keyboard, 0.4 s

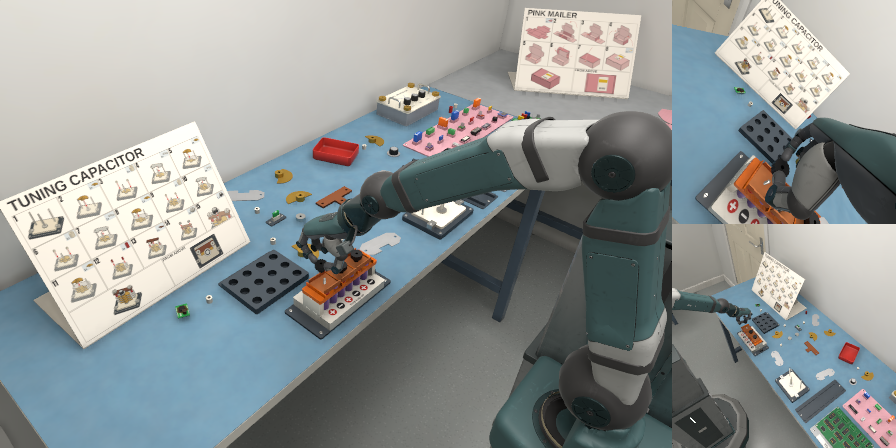R -8 675 756, 0 100 0, -77 0 64, 9, tips 18 29 107, 19 63 109, 7 44 63. Base. Camera 797, 2 60 80, 100 -3 0

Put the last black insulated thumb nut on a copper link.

> d6 w3 e1 x9
